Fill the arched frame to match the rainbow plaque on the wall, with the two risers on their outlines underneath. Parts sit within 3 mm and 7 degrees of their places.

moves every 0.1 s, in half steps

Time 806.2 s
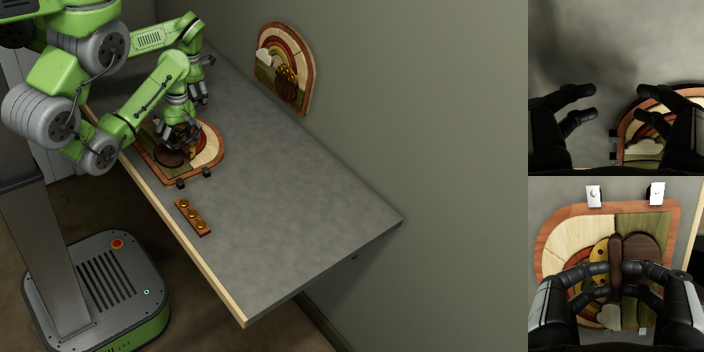C546 R462734502503600494419499441012t518486630i518513630m482514631r482486631e421685440 L463737558500600500559500419048t519532632i518468631m482468631r482533631e390686537

R498504499
R498504499
R496506499
R496506499
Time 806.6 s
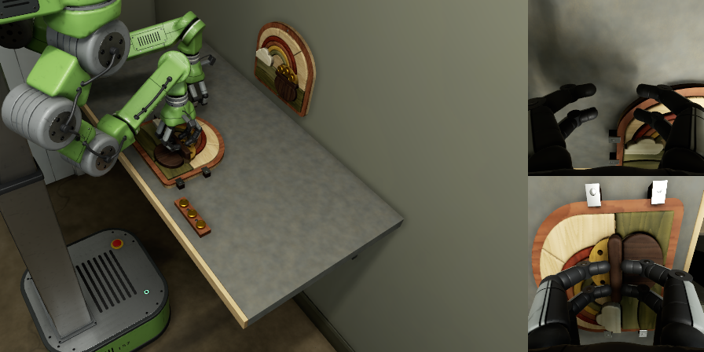C546 R462735502503600494419499441012t518486630i518513630m482514631r482486631e421686440 L463737558500600500559500419048t519532632i518468631m482468631r482533631e390686537

R498504499
R500504500t500506497i500491495r500511494
R499506497
R499506497
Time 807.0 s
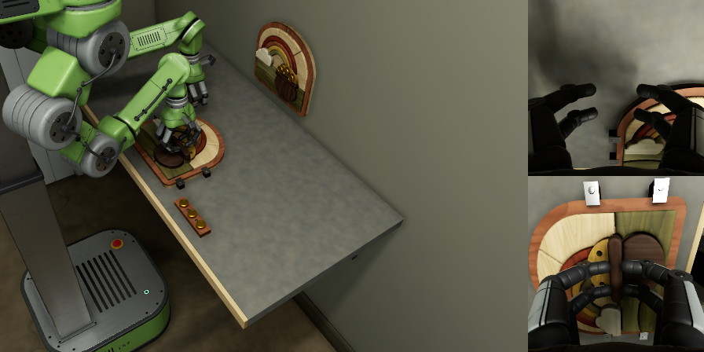C546 R462736502503600494419499441012t518486630i518513630m482514631r482486631e421686440 L463737558500600500559500419048t519532632i518468631m482468631r482533631e390686537

R497504501
R494502504500498500500
R492502504502498501500
R496504501504500501500
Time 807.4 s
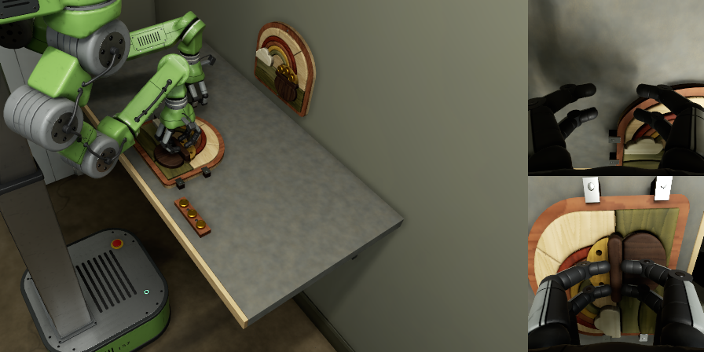C546 R461737502503600495420499440012t518486630i518514630m482514631r482486631e421687440 L463737558500600500559500419048t519532632i518468631m482468631r482533631e390686537

R498498499500500500500
R497496501500500500500
hold
hold
